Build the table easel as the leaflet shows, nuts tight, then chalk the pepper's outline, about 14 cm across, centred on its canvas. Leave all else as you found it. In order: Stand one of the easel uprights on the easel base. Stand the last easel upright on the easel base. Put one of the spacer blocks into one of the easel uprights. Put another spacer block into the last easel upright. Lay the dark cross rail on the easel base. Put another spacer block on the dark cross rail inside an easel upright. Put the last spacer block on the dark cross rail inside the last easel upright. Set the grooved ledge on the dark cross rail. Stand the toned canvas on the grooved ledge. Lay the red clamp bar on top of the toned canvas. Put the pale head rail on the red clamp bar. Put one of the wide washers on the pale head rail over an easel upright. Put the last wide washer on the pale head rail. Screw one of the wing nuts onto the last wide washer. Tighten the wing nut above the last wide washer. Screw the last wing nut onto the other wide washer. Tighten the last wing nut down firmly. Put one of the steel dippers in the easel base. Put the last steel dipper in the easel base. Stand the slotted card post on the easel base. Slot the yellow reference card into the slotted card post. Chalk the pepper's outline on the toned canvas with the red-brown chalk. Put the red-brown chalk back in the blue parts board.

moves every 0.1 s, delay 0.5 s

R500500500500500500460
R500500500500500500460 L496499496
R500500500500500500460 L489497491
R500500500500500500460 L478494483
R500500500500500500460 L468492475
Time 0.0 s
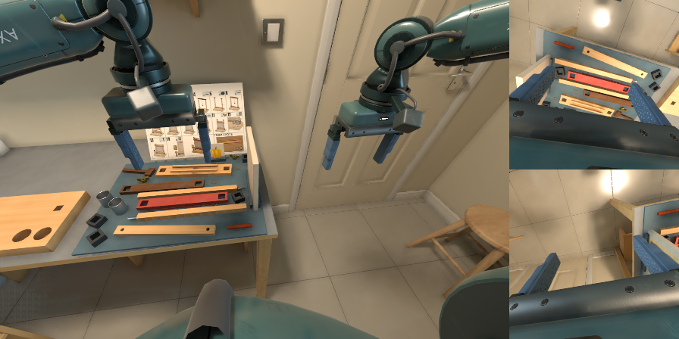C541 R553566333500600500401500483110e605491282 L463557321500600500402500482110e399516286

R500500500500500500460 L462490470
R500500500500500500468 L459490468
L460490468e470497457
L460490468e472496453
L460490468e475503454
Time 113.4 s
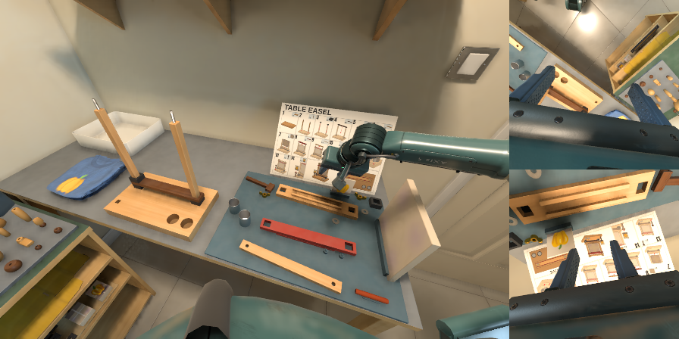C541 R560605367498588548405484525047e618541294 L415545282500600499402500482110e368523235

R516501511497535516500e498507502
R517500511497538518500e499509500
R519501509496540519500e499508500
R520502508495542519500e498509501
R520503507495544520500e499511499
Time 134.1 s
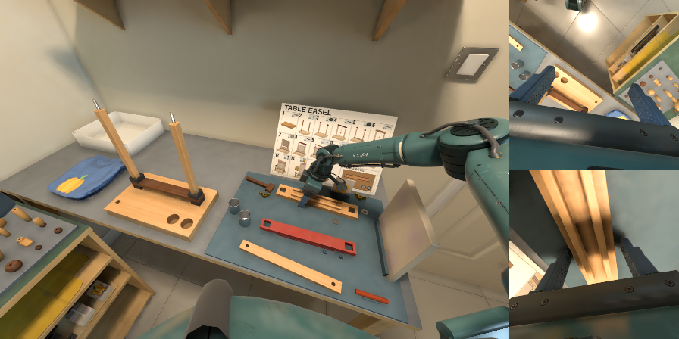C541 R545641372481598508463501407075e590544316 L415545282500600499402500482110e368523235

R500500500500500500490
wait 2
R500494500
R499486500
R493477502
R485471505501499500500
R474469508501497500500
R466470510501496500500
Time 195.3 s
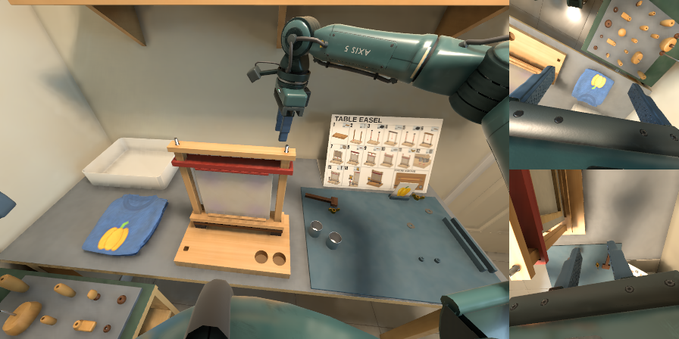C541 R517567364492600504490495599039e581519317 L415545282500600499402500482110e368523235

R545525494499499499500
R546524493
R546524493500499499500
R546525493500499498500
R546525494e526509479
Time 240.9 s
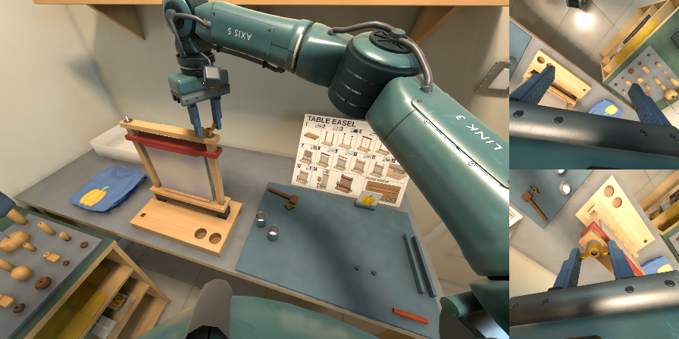C541 R472559354500600502425502434041e538518319 L415545282500600499402500482110e368523235

R499502500500555500500
R500502500500555500500
R500502501500555500500
R500501501500555500500
R500501500500556500500
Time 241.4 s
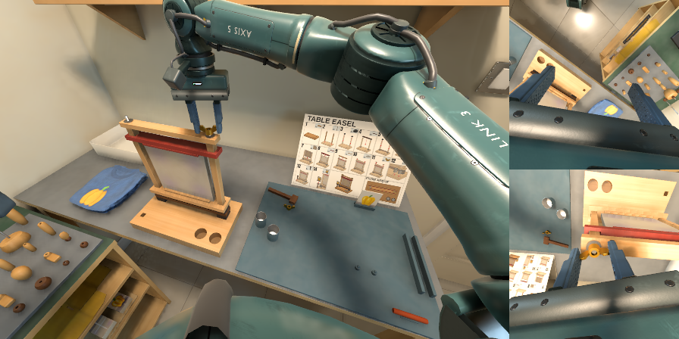C541 R472559354501600502402500518041e537515318 L415545282500600499402500482110e368523235

R500501500501555500500
R500501500501554501500
R500501501500555501500
R499501501500555500500
R499501500500554500500
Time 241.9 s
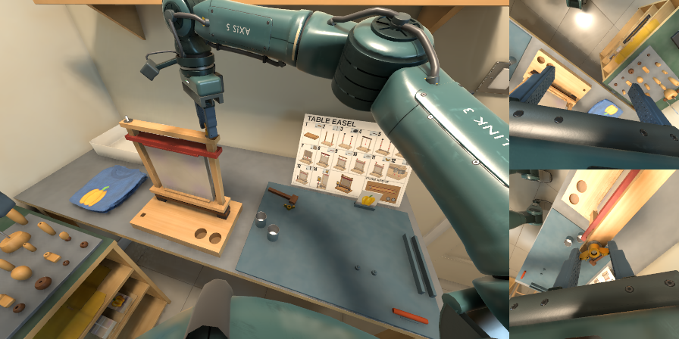C541 R472559354501600502454499589041e537514317 L415545282500600499402500482110e368523235

R499501500501554500500e500492497
R500501500500555501500
R500500500500555501500
R499500500500555500500
R499500500500554500500
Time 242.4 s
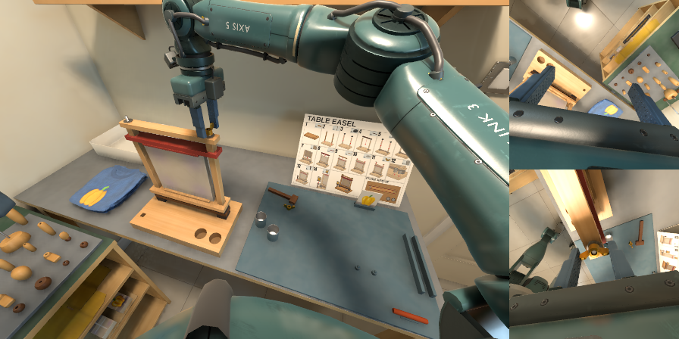C541 R472559354501600502551498586041e537512317 L415545282500600499402500482110e368523235

R499500500500555501500
R500500500500555501500
R499500500500554501500
R499500500500554501500
R499500500500554501500e497491495
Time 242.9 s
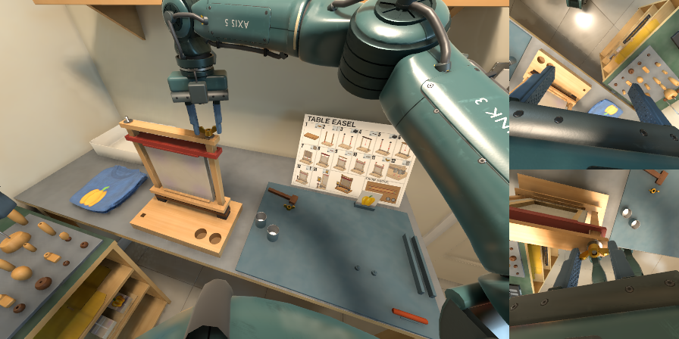C541 R472559354501600502600499502041e537509315 L415545282500600499402500482110e368523235

R499500501500554501500
R499500501501555501500
R499500500501552501510
R500499500500532500508
R500499500500512500500
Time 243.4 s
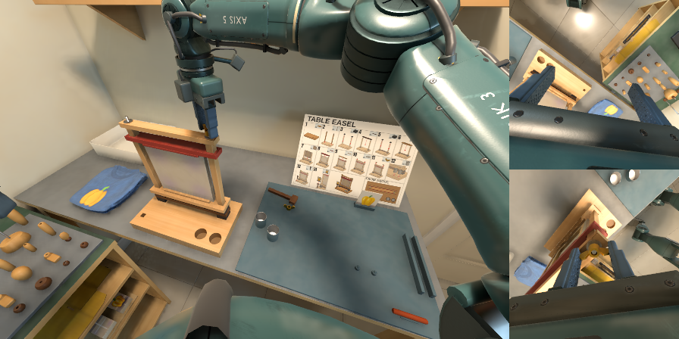C541 R472559354501600502555501417041e536507314 L415545282500600499402500482110e368523235

R500500501
R500500501501496500500
R500500500500477500500
R500500500500458500500
R501501500500449500500
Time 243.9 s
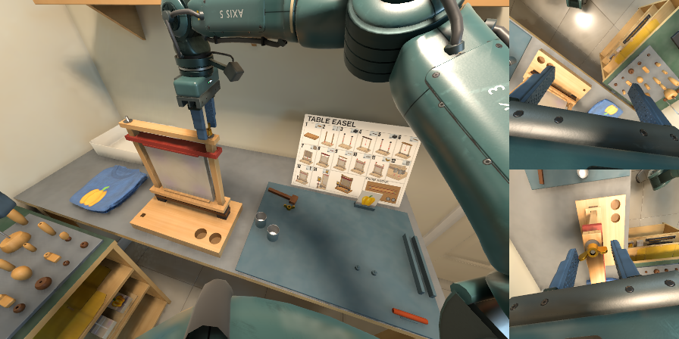C541 R472559354501600502479502402049e534503312 L415545282500600499402500482110e368523235

R501501500500447499500
R500500500500446499500
R500500500500446500500
R501500500500447500500
R500500500500448500500
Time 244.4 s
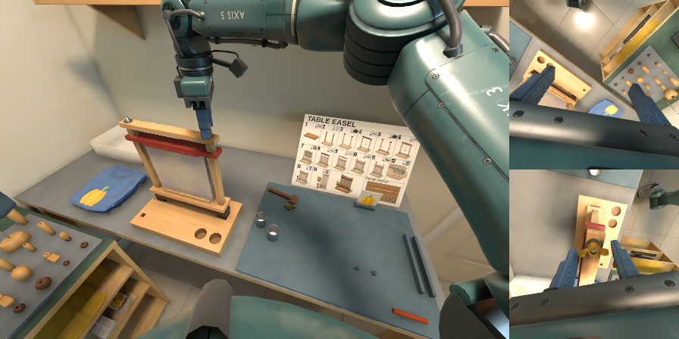C541 R472559354501600502520502402049e535504312 L415545282500600499402500482110e368523235

R500500500500447500500
R500500501501447500500
R500500500501447500500
R500500500500447499500
R500500500500447499500
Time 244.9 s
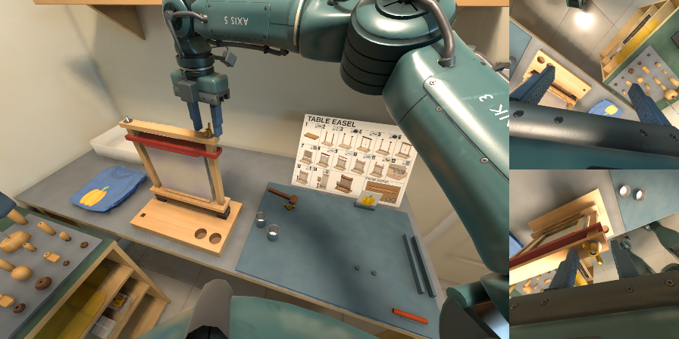C541 R472559354501600502596500473049e536509315 L415545282500600499402500482110e368523235

R500501500500447500500e501502501
R501501500500447500500
R500500500500446500500
R500500500500447499500
R500500501500447499500
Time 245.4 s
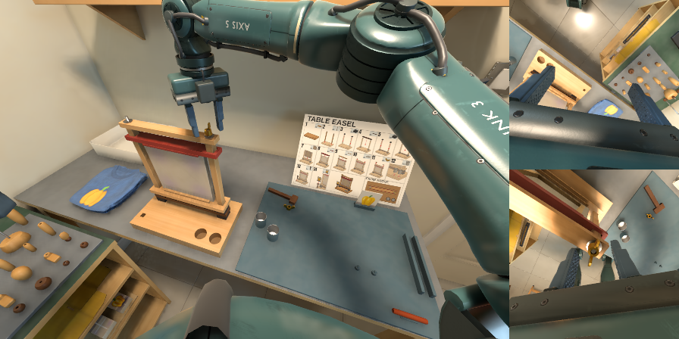C541 R472559354501600502582498558049e537511316 L415545282500600499402500482110e368523235

R500500500500447500500
R500500500500447500500
R501500500500446500500
R500500500500447500500
R500500500500447499500
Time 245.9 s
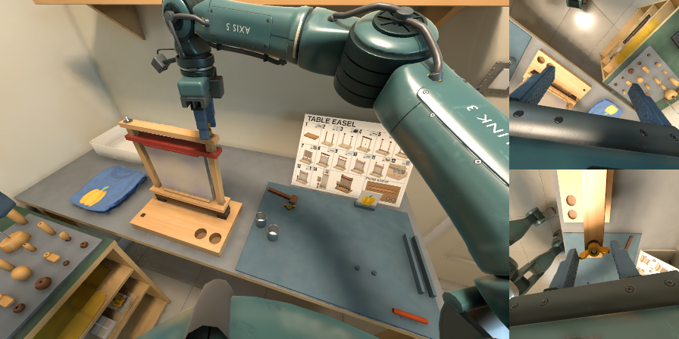C541 R472559354501600502487498599049e537513317 L415545282500600499402500482110e368523235

R500500500500447499500
R500500500500447500500
R500500500500450500500
R500500500500469500500
R500501500500489500500
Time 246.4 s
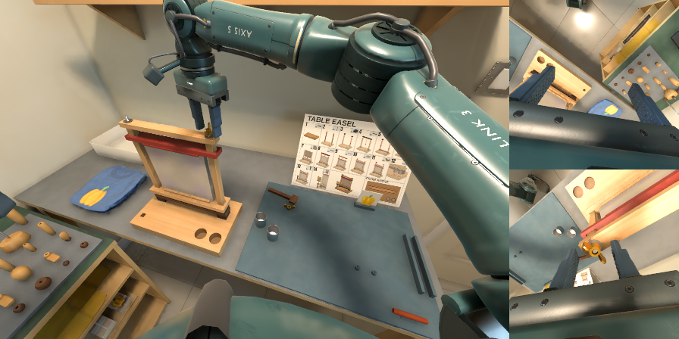C541 R472559354501600502415499552049e538515318 L415545282500600499402500482110e368523235

hold
R500500500
R500500500500500500460
R500500500500500500460
R500500500500500500460
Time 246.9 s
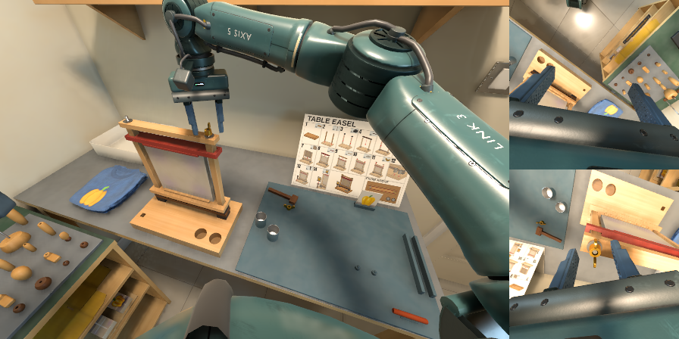C541 R472559354500600502402501478049e538517319 L415545282500600499402500482110e368523235

R500500500500500500466
hold
hold
R500500500500504500500
R500500500500522500500e499495499
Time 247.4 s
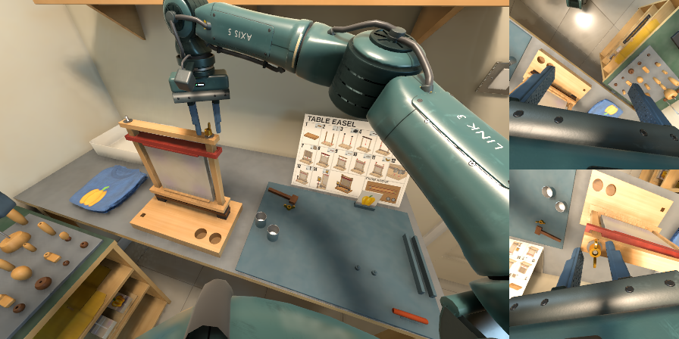C541 R472559354500600502403501478025e538517319 L415545282500600499402500482110e368523235

R500500500500542500500
R500500500500551500500
R500500500500553500500
R500500500500553500500
R500500500500553501500
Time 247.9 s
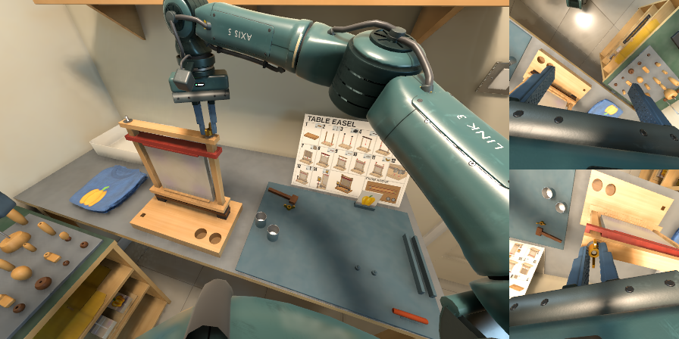C541 R472559354501600502400501491015e538517318 L415545282500600499402500482110e368523235

R500500500500553501500
R500500500500554500500
R500500500500553500500
R500500500500553500500
R500500500500553500500
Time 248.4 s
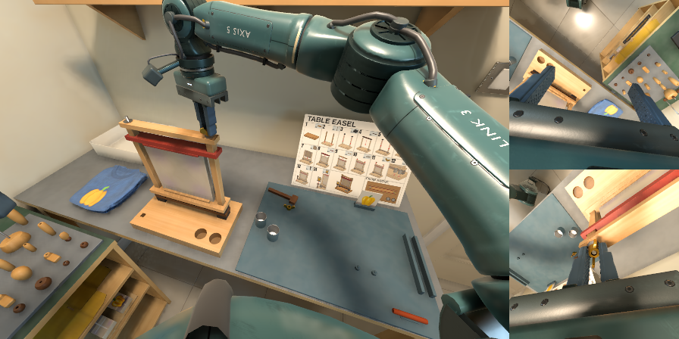C541 R472559354501600502436499577015e537515318 L415545282500600499402500482110e368523235

R500500500501554500500e500492497
R500500500501554501500
R500500500500553501500
R500500500500553500500
R499500500500553500500
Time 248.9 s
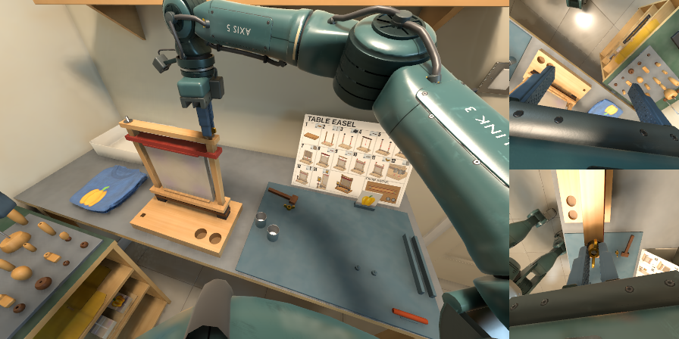C541 R472559354501600502519498598015e537514317 L415545282500600499402500482110e368523235

R499499500500553500500
R500499500500553501500
R500499500500554501500
R500499500500553501500
R499499499500553501500e497492496
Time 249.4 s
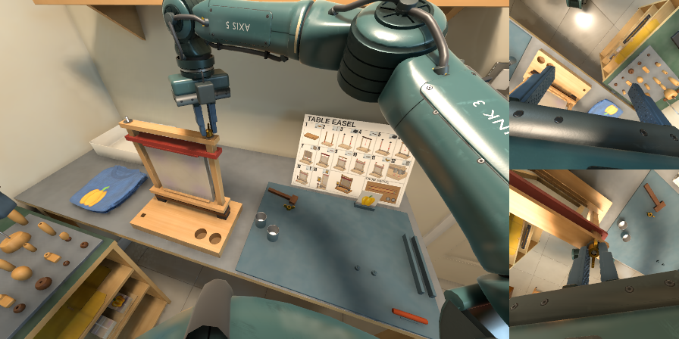C541 R472560354501600502593498537015e537511316 L415545282500600499402500482110e368523235

R499499500500553501500
R499499500500553501500
R500499500500553501500
R500499500500553501500
R500499500500550500534
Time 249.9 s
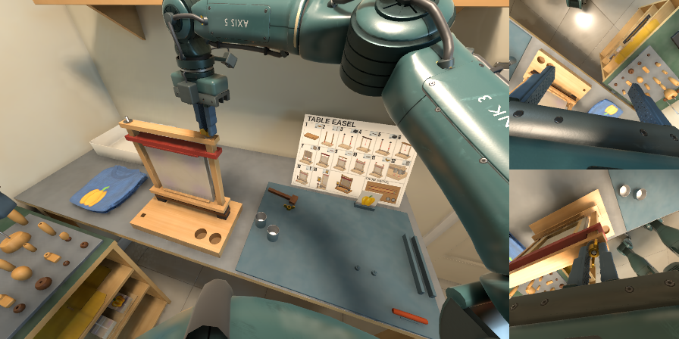C541 R472560354501600502582501443015e537508315 L415545282500600499402500482110e368523235

R500499500500532500500
hold
R500501500
hold
hold
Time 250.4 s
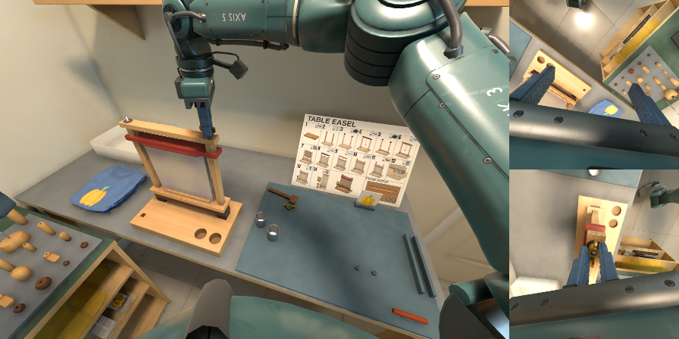C541 R472560354501600502499502400015e535505313 L415545282500600499402500482110e368523235

R500500500500496500500
R500500500500477500500
R500500500500456500500
R500501500500446499500
R501500500500444499500
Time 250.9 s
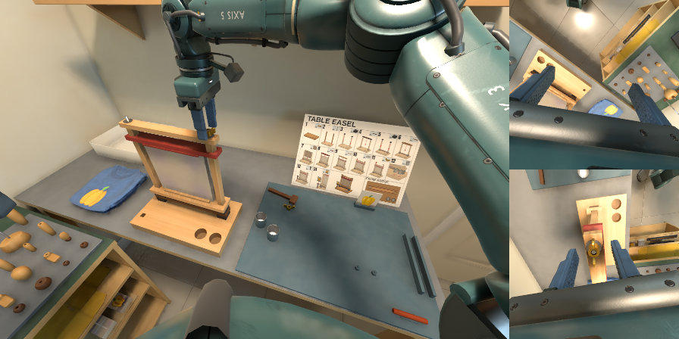C541 R472559354501600502480503402049e535504312 L415545282500600499402500482110e368523235

R501500500500445500500
R501500500500444500500
R500500500500444499500e500503501
R499500500500444499500
R500500500501444500500
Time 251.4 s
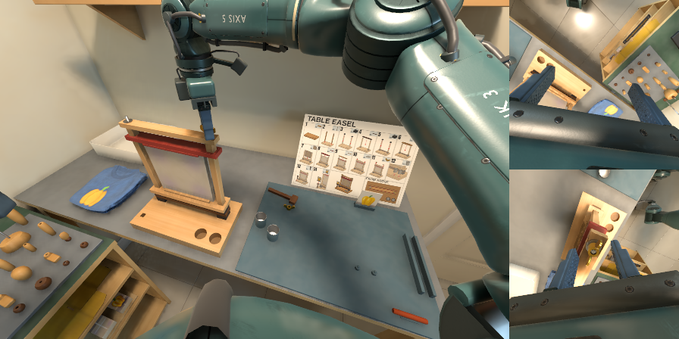C541 R472560354501600502552501414049e536507314 L415545282500600499402500482110e368523235

R501501500500444500500
R501500501500444500500
R499500500500444500500
R500500500500444499500
R500500500500444499500
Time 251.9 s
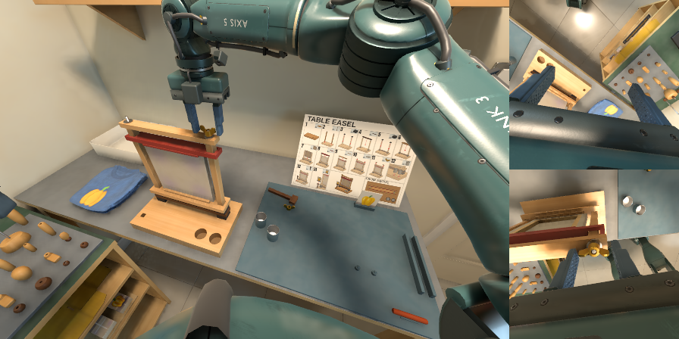C541 R472560354501600502600499501049e537509315 L415545282500600499402500482110e368523235

R500500500500444500500
R500500500500444500500
R501500500500445500500
R500500500500444500500
R500500501500444500500
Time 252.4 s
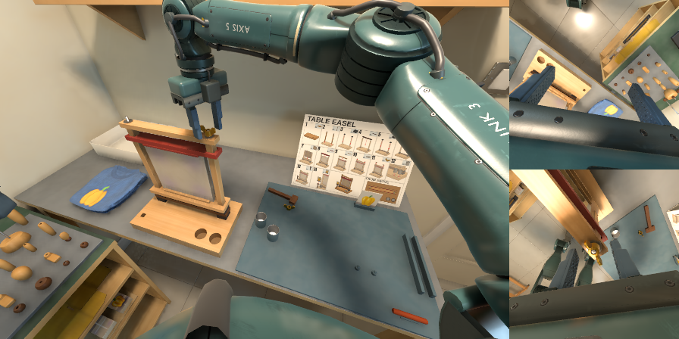C541 R472560354501600502558498581049e537512317 L415545282500600499402500482110e368523235

R500500500500444499500
R500501500500445499500e500501499
R500501500500445500500
R500500500500445500500
R500500500500444500500
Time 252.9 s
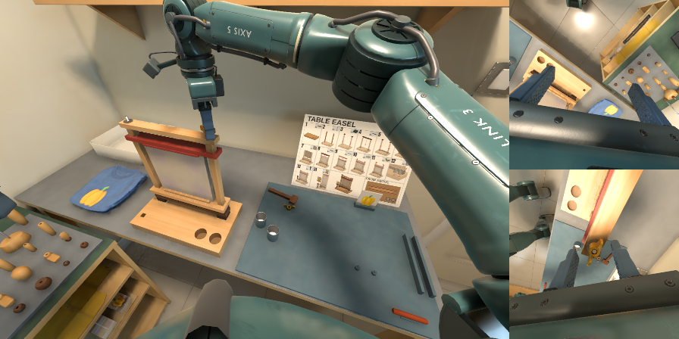C541 R472560354501600502459498591049e538515318 L415545282500600499402500482110e368523235

R500500500500444500500
R500500500500444499500
R500500500500444499500
R500500500500448500500
R500500500500468500500
